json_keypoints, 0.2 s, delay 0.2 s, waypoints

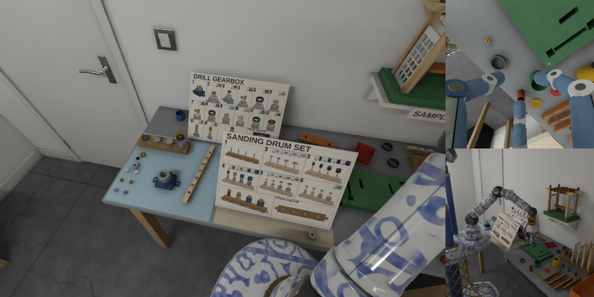R 400 -399 184, 0 0 -100, 36 -93 0, 45, tips 0 -31 146, 27 15 146, -26 15 146. Base. Camera 15 166 780, 61 13 -78, 20 -98 0
{"arm": {"points": [400.9, -399.4, 303.9, 388.6, -368.9, 184.0, 412.2, -429.4, 183.8], "thumb": [0.0, -30.5, 146.3], "index": [26.6, 14.9, 146.1], "middle": [-26.3, 15.3, 146.4]}, "base": [0.0, 0.0, 0.000]}

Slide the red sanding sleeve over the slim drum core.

{"arm": {"points": [343.1, -472.7, 261.2, 338.0, -441.6, 141.0, 347.5, -506.0, 141.5], "thumb": [0.0, -30.0, 146.3], "index": [26.5, 14.8, 146.1], "middle": [-27.0, 15.2, 146.3]}, "base": [0.3, 0.0, 0.000]}
